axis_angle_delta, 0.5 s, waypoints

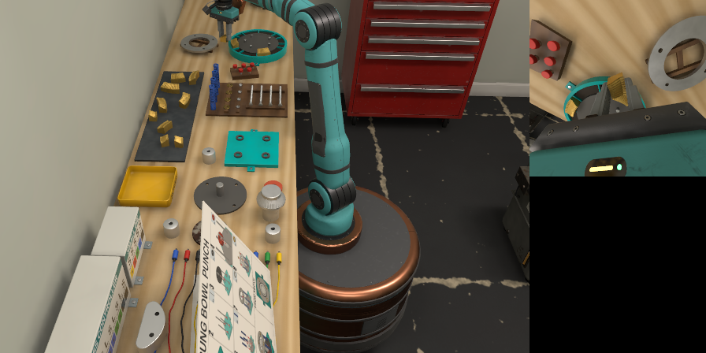R 617 -425 94, 0 1 -100, 96 -28 0, 26. Camera -95 1352 1061, 22 -71 -67, -95 -30 1

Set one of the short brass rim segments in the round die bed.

position: -1.1 -13.2 -1.0; rotation: -0.07 -0.04 -1.00 7.8; gripper: 0.1
